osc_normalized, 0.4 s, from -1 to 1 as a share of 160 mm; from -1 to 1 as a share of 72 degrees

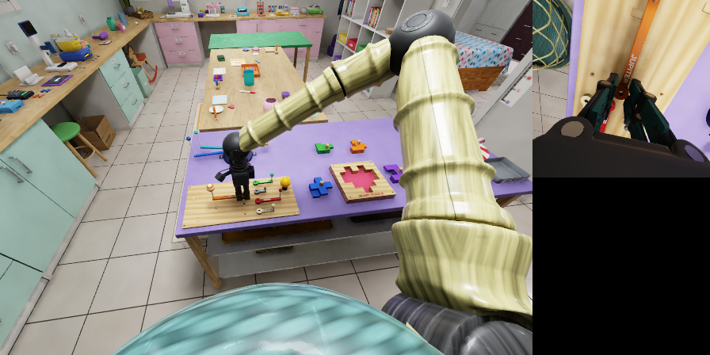R 631 -74 56, 0 0 -100, 99 -13 0, 20. Base. Camera 126 -22 679, 66 -19 -73, -28 -96 0

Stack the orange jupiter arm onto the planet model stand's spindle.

[0.497, -0.048, 0.249, 0.001, -0.002, 0.061, 1.00, 0.000, 0.000, 0.000]
